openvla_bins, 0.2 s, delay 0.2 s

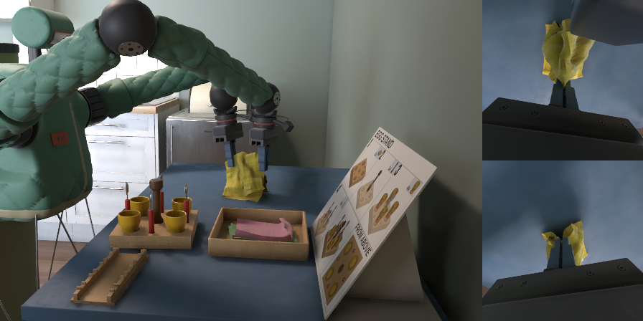R 67 19 1388, -2 98 22, -46 19 -87, 2. L -29 7 1437, 12 98 15, -46 19 -87, 2. Base. Camera 419, 2 -98 -22

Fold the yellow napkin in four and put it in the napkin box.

129 116 125 128 124 127 12 129 117 123 128 124 127 0 128 128 128
